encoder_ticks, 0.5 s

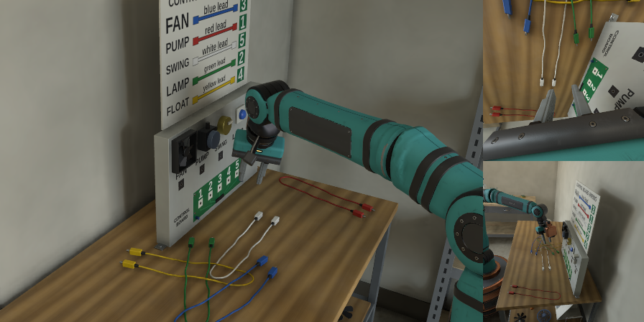R joints 14 0 94 -4 66 37, 714 -172 173, 30 -14 -94, 74 66 14, 32. Base. Camera -67 721 778, 61 -67 -43, -72 -69 4
2202,2052,3119,2001,2800,2472,32,0,0,2048

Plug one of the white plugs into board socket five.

2203,2125,3160,1778,2717,2752,32,0,0,2048
